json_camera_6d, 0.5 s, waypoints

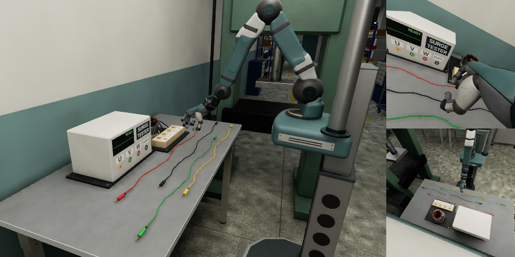R -14 9 1169, -22 97 12, -80 -24 55, 13, tips 17 27 106, 18 67 108, 6 44 74. Base. Camera 572, 2 -94 -34
{"arm": {"position": [-0.014, 0.009, 1.169], "rotation": [-0.561, -0.025, -0.828, -0.799, -0.244, 0.549], "gripper": 0.013, "thumb": [0.017, 0.027, 0.106], "index": [0.018, 0.067, 0.108], "middle": [0.006, 0.044, 0.074]}, "base": [0.000, 0.000, 0.000]}

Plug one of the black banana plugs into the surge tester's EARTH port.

{"arm": {"position": [-0.081, 0.150, 1.046], "rotation": [-0.381, -0.104, -0.919, -0.903, -0.170, 0.394], "gripper": 0.014, "thumb": [0.017, 0.027, 0.107], "index": [0.018, 0.067, 0.108], "middle": [0.006, 0.044, 0.073]}, "base": [0.000, 0.000, 0.000]}
